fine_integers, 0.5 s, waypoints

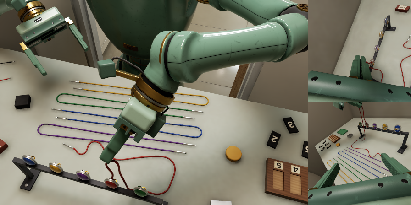R 462 -26 190, 41 80 -45, 85 -51 -13, 110. L 673 225 245, 65 -34 -68, -76 -24 -60, 3. Camera 843 385 699, -54 -23 -81, -39 92 0
46242,-2592,19047,-19962,-10364,-11327,11000,67291,22531,24548,-20301,18048,-11470,291

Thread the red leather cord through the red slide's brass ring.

46252,-2584,19041,-19959,-10366,-11334,11000,66603,21944,20871,-20315,18039,-11469,372
